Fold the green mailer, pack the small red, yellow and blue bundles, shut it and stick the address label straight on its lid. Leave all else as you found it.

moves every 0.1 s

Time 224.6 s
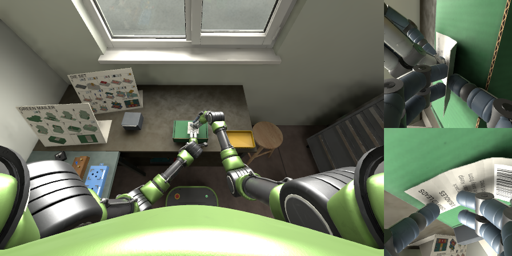C562 R500712375438578504471482406018t500483645i512517647m488518647e547652273 L499710355501544590499590456000t500508646i512492646m488492646e441655250 E500562

Lt500504499i500495500m500495500
Lt500505499
Lt500504500i500498501
Lt500504500i500499501
Rt500497501
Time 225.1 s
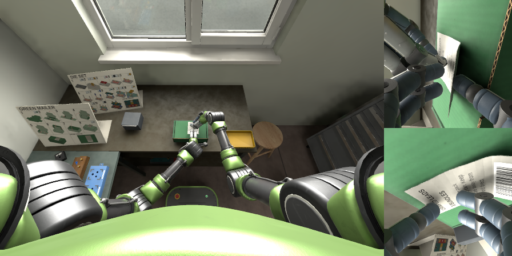C562 R500712375438578504471482406018t500483645i512517647m488518647e547652273 L500710356502544590499590456009t500514645i512487646m488488646e442655250 E500562

hold
hold
Lt500502501
hold
Ri500499500 L500501496
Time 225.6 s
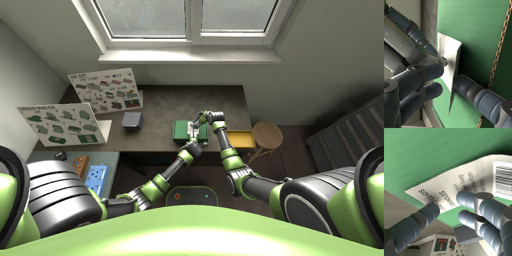C562 R500712375438578504471482406018t500483645i512517647m488518647e547652273 L500710356502544590499590456010t500514645i512487647m488488646e442655250 E500562

L500501495t500502501
Rt500496501 L500501494
L499501494
L499501494
L499501493
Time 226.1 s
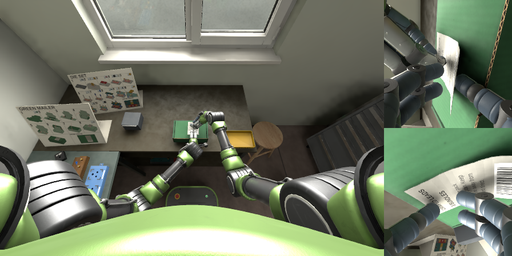C562 R500712375438578504471482406018t500483645i512517647m488518647e547652273 L500710355502544590499590456011t500515646i512487647m488488646e441655250 E500562

L499501492
L499502492
L499502491t500500499
Rt500495502 L499501491t500499499
L499501489
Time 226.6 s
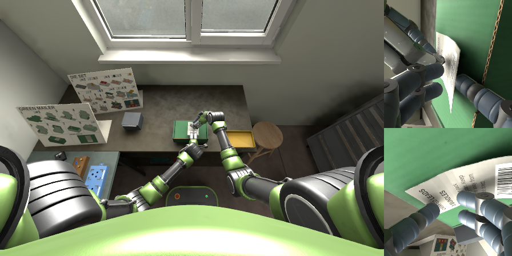C562 R500712375438578504471482406018t500483645i512518647m488518647e547652272 L500710353502543590499590457011t500516646i512487647m488488646e440655249 E500562

L499501486
L499500484
L499499483t500498498
Rt500493502i500498500 L500499489t500499500
Rt500493502
